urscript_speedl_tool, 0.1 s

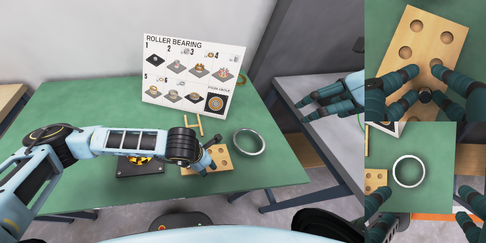R 331 258 228, -5 95 30, 99 0 16, 78, tips 19 -48 131, 19 47 131, -19 47 131, -19 -47 131. L 79 496 195, 37 91 19, 46 0 -89, 13, tips 18 14 131, 19 -15 131, -19 -16 131, -19 16 131. Base. Camera 538, 0 80 60, 100 0 0

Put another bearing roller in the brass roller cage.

speedl(in_tool([0.000, 0.000, 0.000, 0.00, 0.00, 0.00]), a=5) # right
rq_move(76) # right
set_thumb([0.000, 0.000, 0.000]) # right
set_index([0.000, 0.000, 0.000]) # right
set_middle([0.000, 0.000, 0.000]) # right
set_ring([0.000, 0.000, 0.000]) # right
speedl(in_tool([0.000, 0.000, 0.000, 0.00, 0.00, 0.00]), a=5) # left
rq_move(252) # left
set_thumb([0.000, -0.042, -0.010]) # left
set_index([0.000, 0.063, -0.020]) # left
set_middle([0.000, 0.057, -0.019]) # left
set_ring([0.000, -0.067, -0.018]) # left
set_base([0.000, 0.000, 0.00])
